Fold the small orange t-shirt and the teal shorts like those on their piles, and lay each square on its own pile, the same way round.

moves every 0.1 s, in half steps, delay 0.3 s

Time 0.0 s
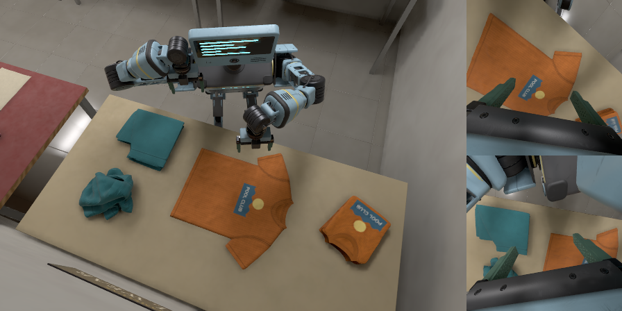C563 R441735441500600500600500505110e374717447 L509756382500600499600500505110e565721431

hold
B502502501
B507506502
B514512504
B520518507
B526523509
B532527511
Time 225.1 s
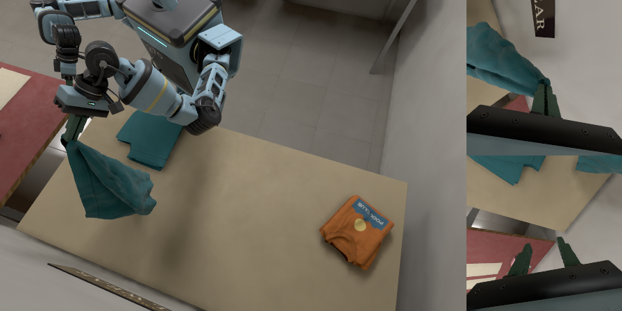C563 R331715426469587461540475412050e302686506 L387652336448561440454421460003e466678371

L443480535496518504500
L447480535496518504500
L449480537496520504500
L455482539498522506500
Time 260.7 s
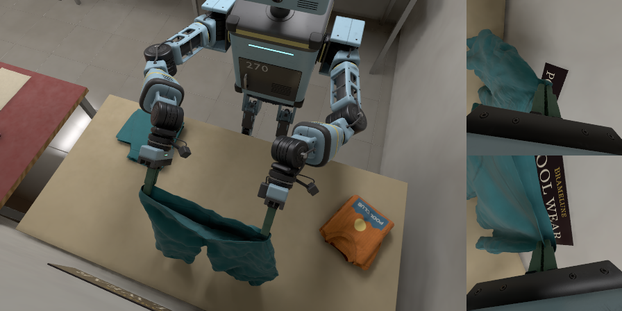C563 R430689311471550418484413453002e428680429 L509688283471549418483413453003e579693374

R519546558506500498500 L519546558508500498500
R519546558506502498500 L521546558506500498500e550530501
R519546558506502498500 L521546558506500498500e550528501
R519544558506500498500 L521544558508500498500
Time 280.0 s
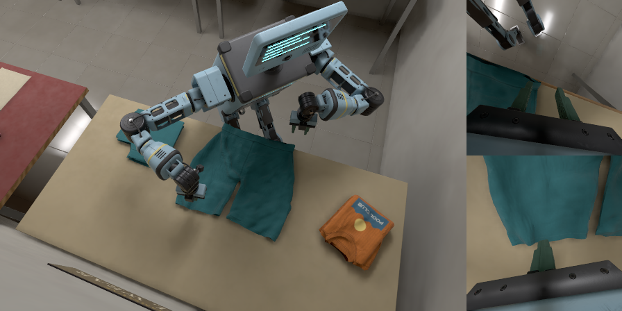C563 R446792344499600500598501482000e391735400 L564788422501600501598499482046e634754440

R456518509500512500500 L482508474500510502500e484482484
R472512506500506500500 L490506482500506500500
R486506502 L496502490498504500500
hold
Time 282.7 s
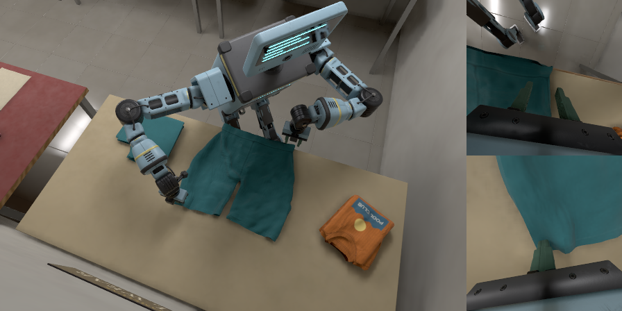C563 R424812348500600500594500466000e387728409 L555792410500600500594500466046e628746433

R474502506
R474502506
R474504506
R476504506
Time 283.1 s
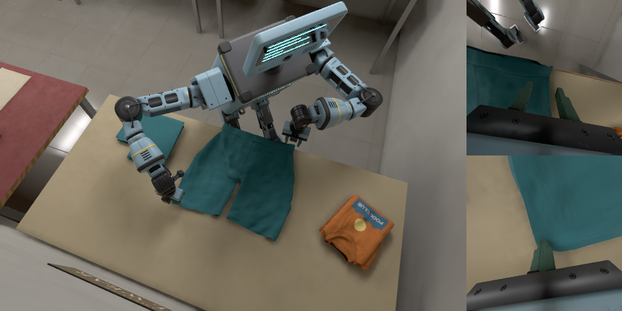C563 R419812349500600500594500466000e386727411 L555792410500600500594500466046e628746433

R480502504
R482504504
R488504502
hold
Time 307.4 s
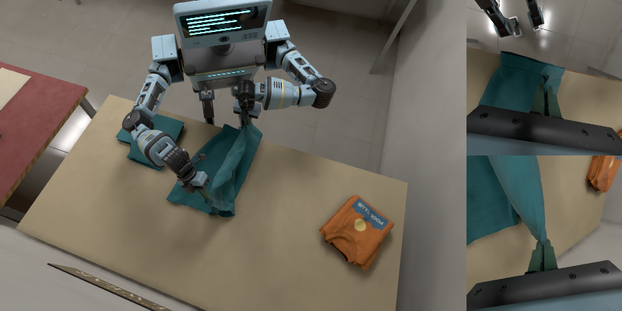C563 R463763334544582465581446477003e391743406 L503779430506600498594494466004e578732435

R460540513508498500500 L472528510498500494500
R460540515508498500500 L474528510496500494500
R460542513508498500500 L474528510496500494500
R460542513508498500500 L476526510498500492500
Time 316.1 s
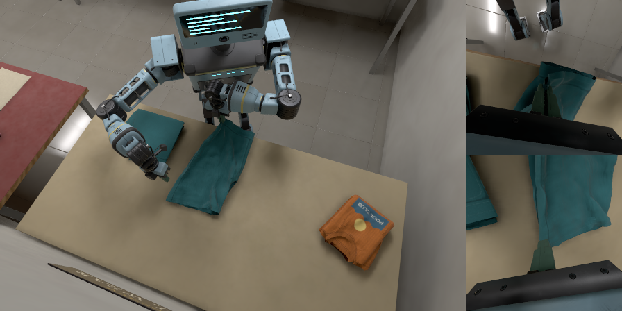C563 R415788364525596491591473467000e355753428 L473790441508600497594492466003e544736424

L512498496500500498500
L526496492
L540494487500500496500
L548496485498500492500
L538508487494500486500e514486502
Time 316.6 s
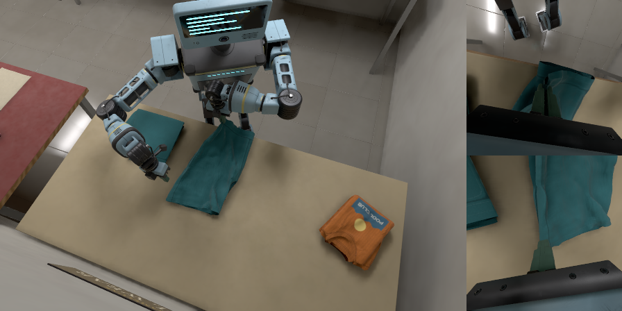C563 R415788364525596491591473467000e355753428 L475790440509600497594491466003e544736424

L520524496494500480500e480472498
L504538502494500480500e458474497
L492548504492500482500e448492495
L488550506492500480500e436510495
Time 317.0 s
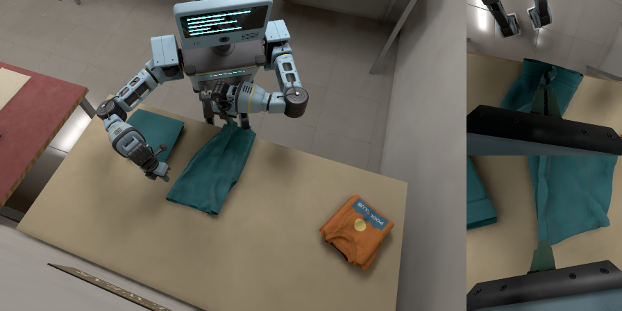C563 R415788364525596491591473467000e355753428 L483791437516599494593483466003e550734425

L482546508492498478500e428516497
L476538508492500478500
L476530510494500480500e434528503
L480522508496500486500e450536505
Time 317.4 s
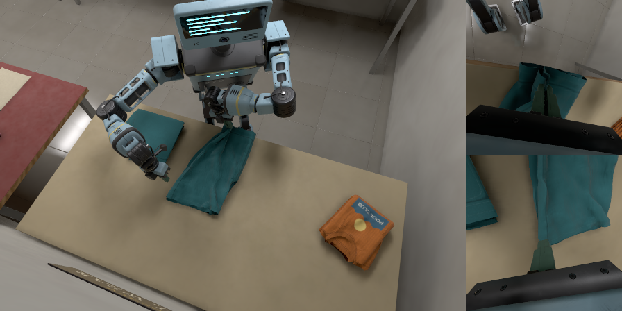C563 R415788364525596491591473467000e355753428 L482801438531594489589467468003e539732424

L484514506496500492500e468532505
L492506502498500496500
hold
L500500500
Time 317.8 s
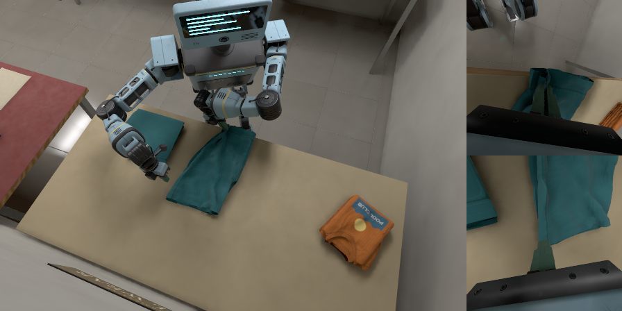C563 R415788364525596491591473467000e355753428 L477807440543589485584454470003e525738425

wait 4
L494500502502500504510e500492500
L490498504502500508511e500486500
L490498504502502508500
L490498502502502508511
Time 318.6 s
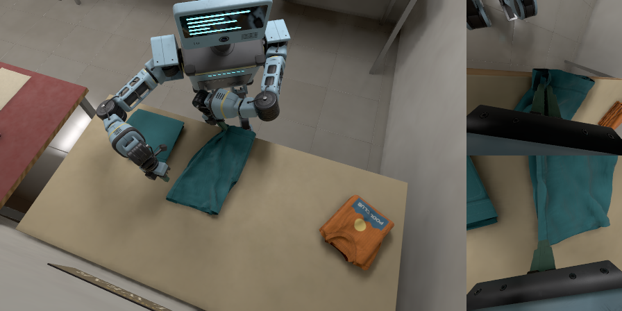C563 R415788364525596491591473467000e355753428 L476807440544588484583453470003e523740425

L492498502502500508500
L496498502504500510511
L498498502504500510500
L498498500502500508512
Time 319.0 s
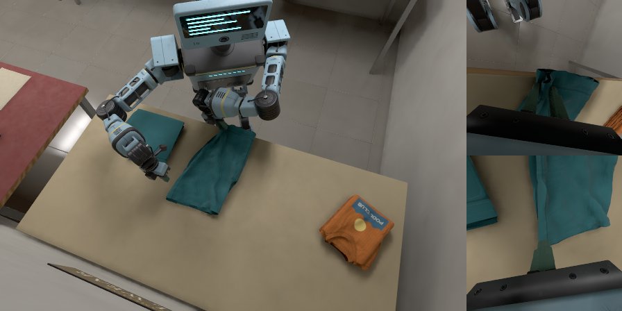C563 R415788364525596491591473467000e355753428 L474807441539591486585459469025e524738425

L496498500502500508500
L498498502504500508500
hold
L500500500
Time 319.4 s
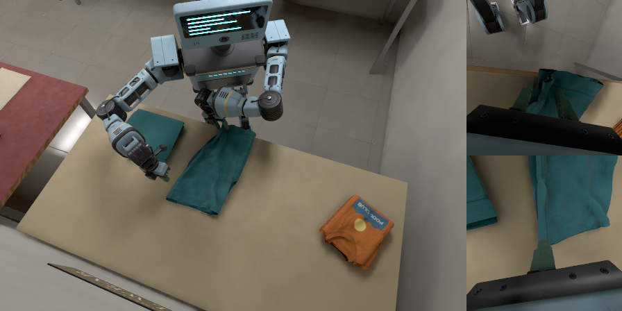C563 R415788364525596491591473467000e355753428 L473807442533594488588465468049e527739424

hold
hold
L496492500502500506500
L494480500504500512500
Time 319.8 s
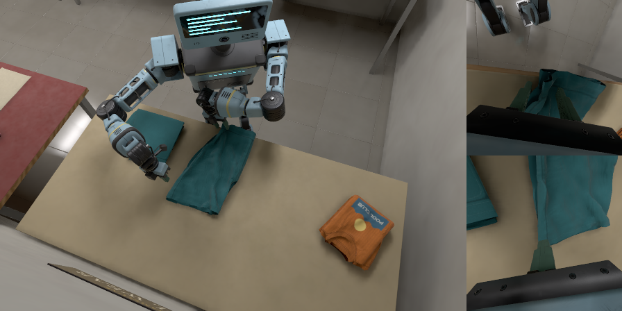C563 R415788364525596491591473467000e355753428 L473806442529595489589469467048e529739424

L498468498506498518500
L502460498506498522500
L508460494506500520500
L514464492506502518500
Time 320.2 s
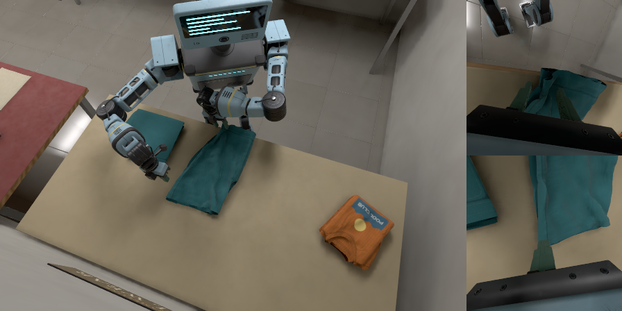C563 R415788364525596491591473467000e355753428 L472804442525596491591473467048e531739424

L514474492506500514500
L510484496504500508500
L504492498
hold
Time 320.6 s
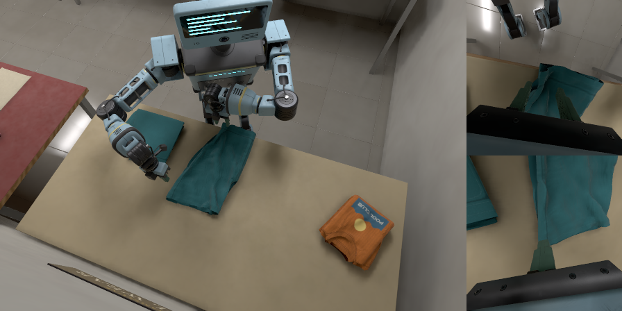C563 R415788364525596491591473467000e355753428 L474796441510599496593489466048e543737424

hold
hold
L506504498500500504492
L516508498502500506475
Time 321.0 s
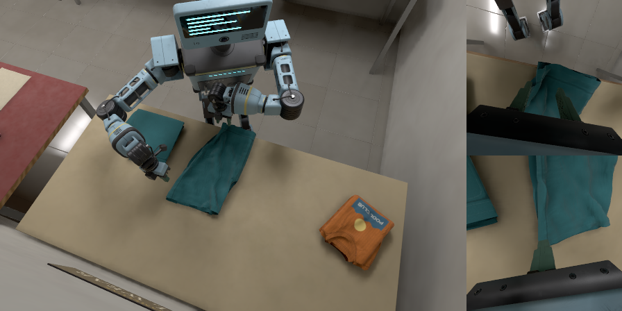C563 R415788364525596491591473467000e355753428 L475793440506600498594493466048e547737424

L526512496504498510500e546510509
L532518493504500514474
L532522491504500516500
L530526493506500516491
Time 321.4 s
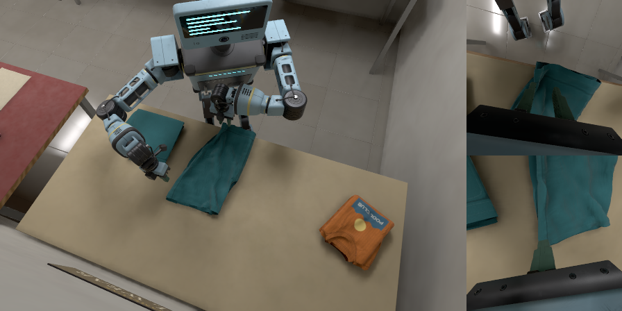C563 R415788364525596491591473467000e355753428 L477795439503600499594497466026e550738425

L524530494504500514500
L520534494504500508500
L514534496502500506500
L510532496
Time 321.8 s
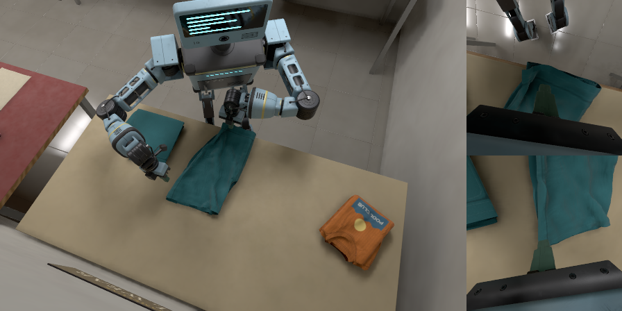C563 R415788364525596491591473467000e355753428 L484800438491600503594509466000e564744429

L506526498500500502500
L502516498
L500508500
hold
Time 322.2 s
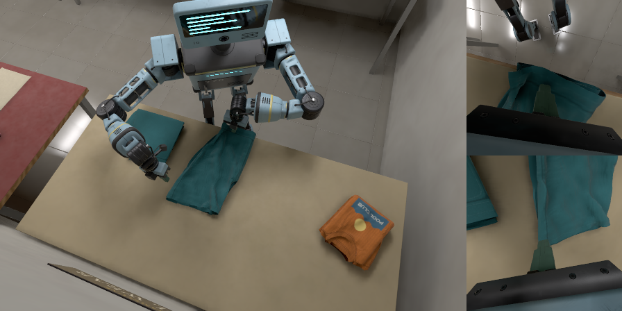C563 R415788364525596491591473467000e355753428 L487807437487599504593513466000e571750432

hold
L494504502502500500500
L488508504
L478508508
L468504513
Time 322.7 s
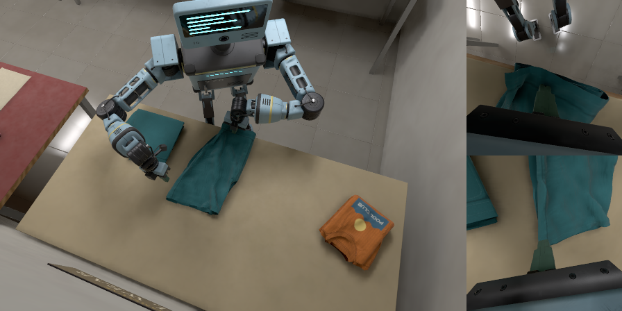C563 R415788364525596491591473467000e355753428 L487808437487599504593514466000e571751432

L464502515
L464502515
L464500515
L464500513e464496487
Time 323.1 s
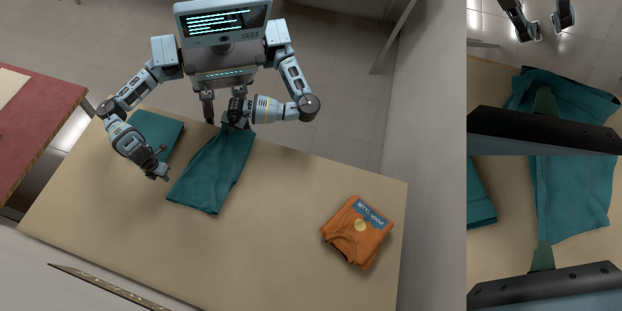C563 R415788364525596491591473467000e355753428 L482810439487599505593514466000e566753430

L464500511
L464500513
L466498515
L470494515
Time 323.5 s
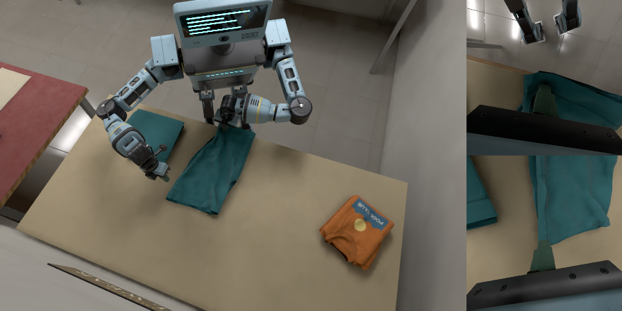C563 R415788364525596491591473467000e355753428 L474810442487599505593514466000e558753428

L480482512500500498500
L490468508498500496500
L500464504498500494500
L506464502498500492500
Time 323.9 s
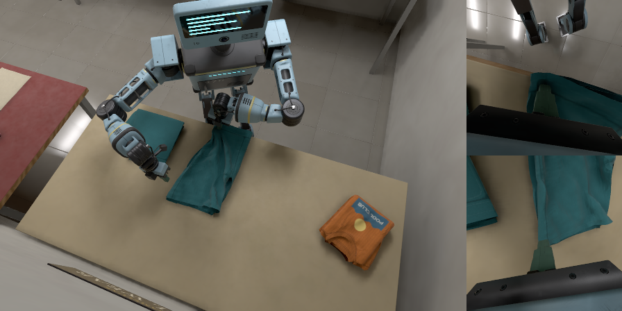C563 R415788364525596491591473467000e355753428 L467809444487599505593514466000e550754426

L514466502498500492500
L522470500498500492500
L528472498498500494500
L528474498498500494500
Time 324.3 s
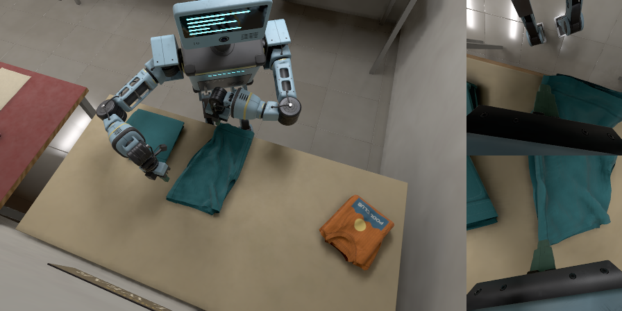C563 R415788364525596491591473467000e355753428 L466802446492600503594509466000e546748425

L526476500498500494500
L524480500498500494500
L518486500
L512490498
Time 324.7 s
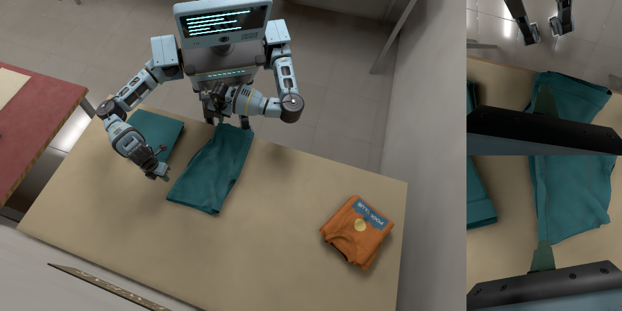C563 R415788364525596491591473467000e355753428 L471796446496600502594504466000e548743425

L506494498500500498500
hold
hold
L500502500
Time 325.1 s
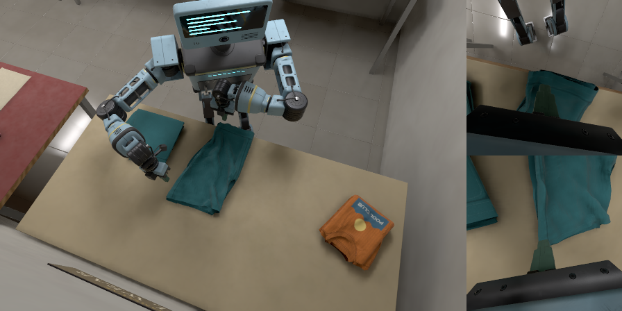C563 R415788364525596491591473467000e355753428 L476792445499600501594501466000e551741425

hold
hold
L508504496
L518508488
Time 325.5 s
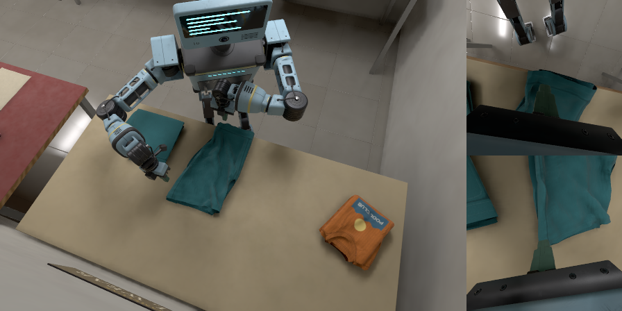C563 R415788364525596491591473467000e355753428 L476792445500600501594500466000e551740425

L528512482
L534516475
L538520473
L538520475498500500500
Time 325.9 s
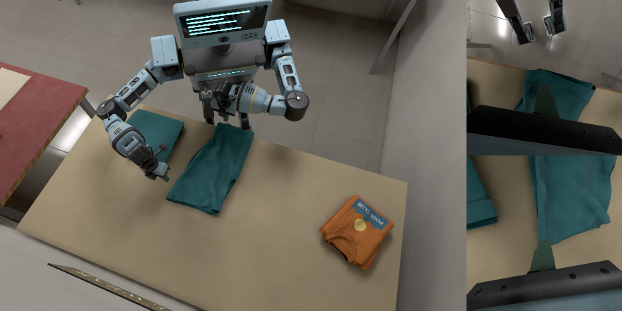C563 R415788364525596491591473467000e355753428 L478793444500600501594500466000e553741425

L536520475e542504513
L534524475e536502513
L530530479e532512513
L526534486
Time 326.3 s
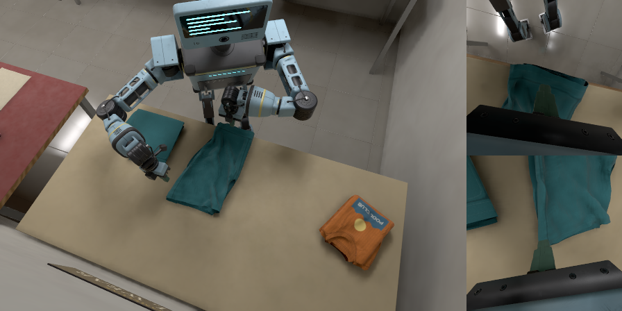C563 R415788364525596491591473467000e355753428 L486797438500600500594500466000e563744428

L520536490
L512536494
L506528496
L502520498
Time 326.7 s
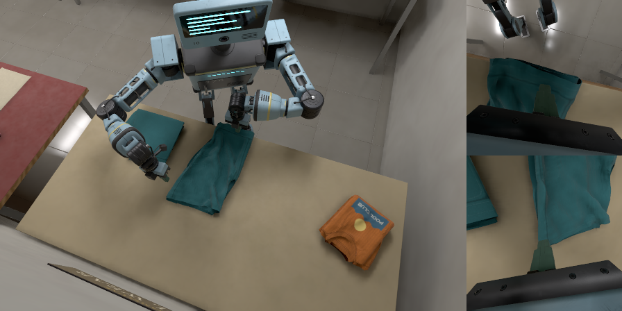C563 R415788364525596491591473467000e355753428 L493803434500600500594500466000e570746431

L500510500
hold
L500500500
hold
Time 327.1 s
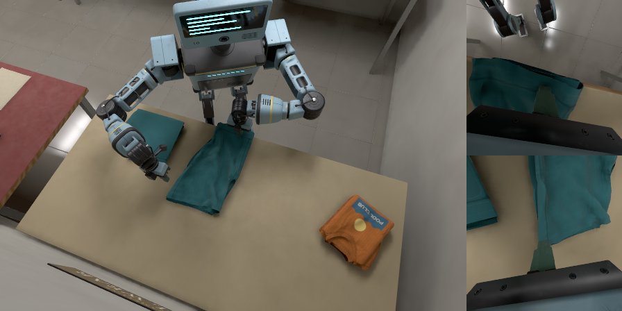C563 R415788364525596491591473467000e355753428 L494809433500600500594500466000e572750432

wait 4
L500502500
hold
hold
L504500500
L510500498
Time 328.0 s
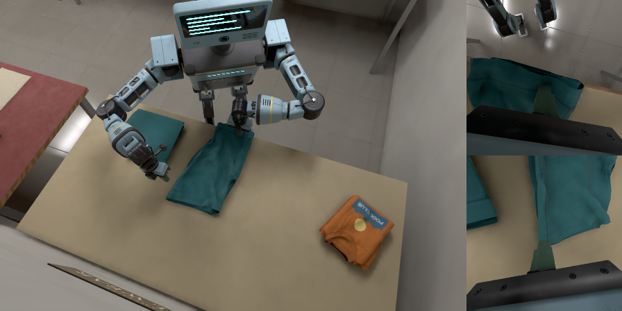C563 R415788364525596491591473467000e355753428 L494810433500600500594500466000e572750432

L514502498
L516502498
L518502498
L516500498
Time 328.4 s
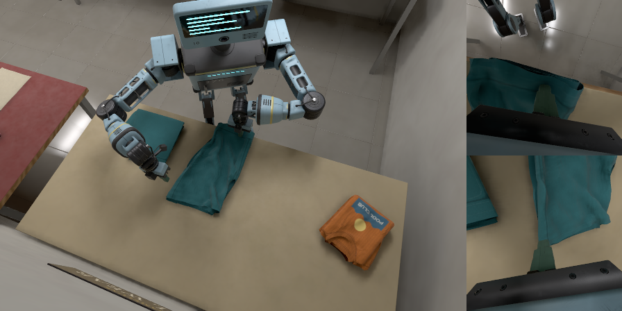C563 R415788364525596491591473467000e355753428 L495810433500600500594500466000e573750433

L514500498
L512502498
L508502500
hold
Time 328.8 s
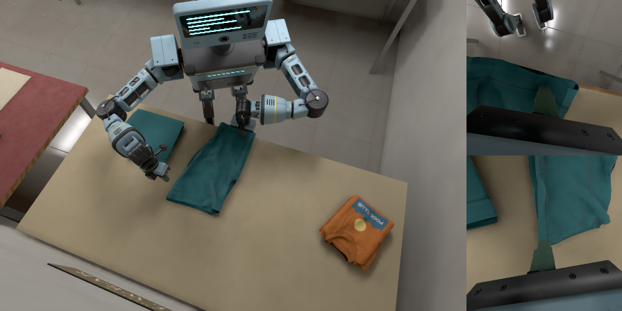C563 R415788364525596491591473467000e355753428 L499810432500600500594500466000e576750434

hold
hold
R502496500498506502500 L500492500
R506492502498514502510 L500480500
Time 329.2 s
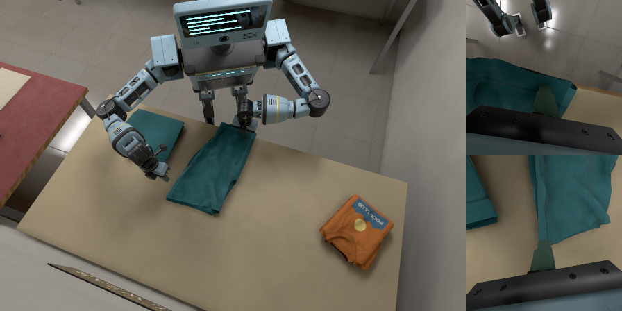C563 R415788364525596491591473467000e355753428 L500811432500600500594500466000e578750435

R518490504496520504508 L498470500
R528490506494526504510 L498462498500502500500
R538492509494528504500 L500460498
R540496509494528502505 L500464496496504498510
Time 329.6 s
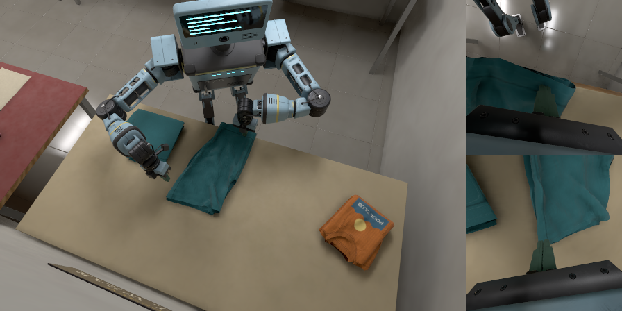C563 R416787364523597488588474461007e355753428 L501808432500600500594500466000e578749435

R532498509494524498500 L500476496492512494507
R522500508492518492503 L500486496488520492509
R518500508492516490500 L502490494484524490500
R522500512492516490503 L502492490482524488504
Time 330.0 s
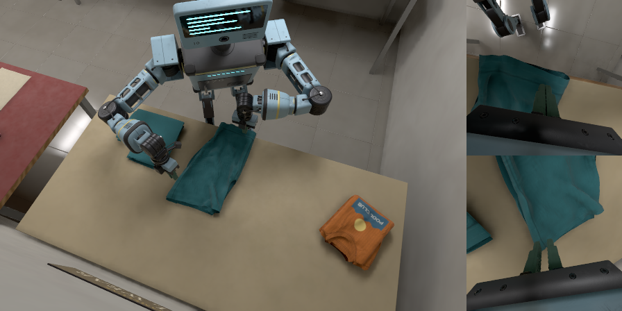C563 R424786366518596479579474445013e357753426 L500800432501600498593498463007e577744434

R526500514492516490500 L504492488484524488500
R528502516492514490503 L504490486484524490504
R530502519492514490500 L506490484484524490500e492476496
R532502521492516490503e498504504 L508492482484524490504e496476496
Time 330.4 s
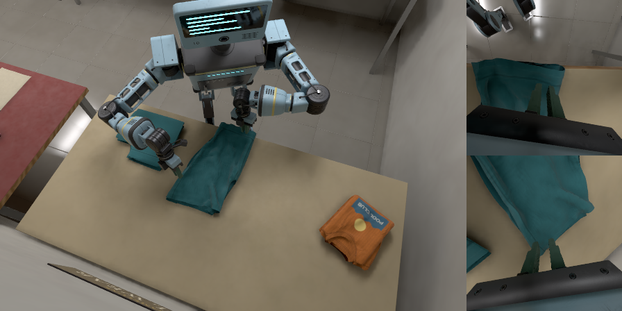C563 R429786368521593471569465437019e357754427 L501798430507599485584486448012e574740432

R534502521492516488500 L506490480484524490500
R538500523492516488503 L508490480484524490504
R540504527492516490500 L508494478484524490500
R542502527492516490504 L508492474484524490504
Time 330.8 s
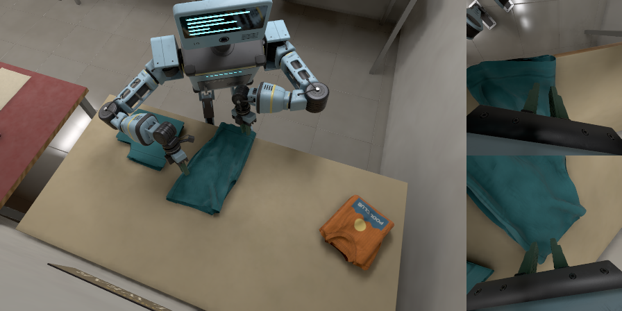C563 R435786372524590464560457433025e356756427 L502796427510596473574474437020e573736432

R545502529492516490500 L508490474484524490500
R545502529492516490500 L510490474484524490504
R547504531492516490500 L510492472484524490500
R549504533492516490505 L509490470484524490503
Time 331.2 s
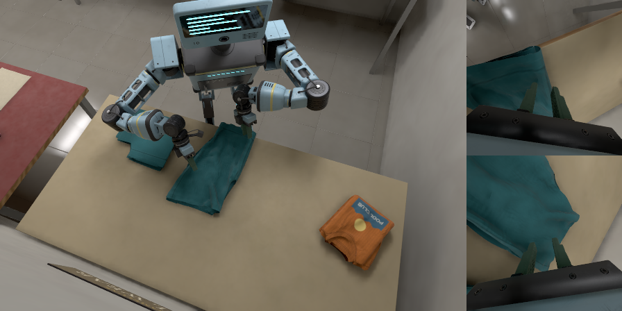C563 R444786378526585455547448429032e359759426 L503794422511591459559461429028e573732432

R551504533492514490500 L509490470484522490500
R553504533492514490504 L509490470484522490504
R553504535492516490500 L509492470484524490500e516480510
R553504537492516490500 L511492468484524490504e516482512
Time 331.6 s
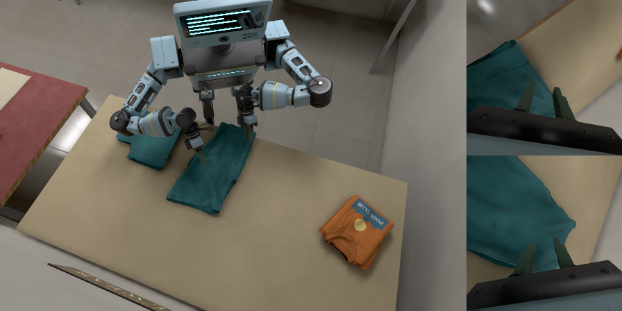C563 R455787385526579445533439428037e366764422 L506791414508583445539447425035e575729434

R549502533492514492500e564510475 L509492470484522490500
R545500529492512492503e558494475 L508492474486520492500
R534502521494510494500e546492479 L508494480490514494500
R522502516498508496500e532492485 L506496486494510496500
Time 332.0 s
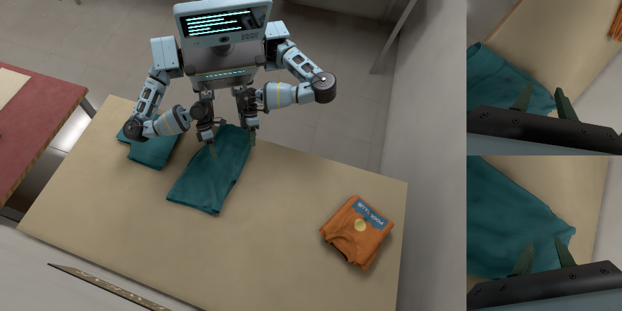C563 R466788392526574438521433428041e379771417 L508790408504576435524436427043e579726436

R510502508 L502498494
R504500502500500500500
hold
hold
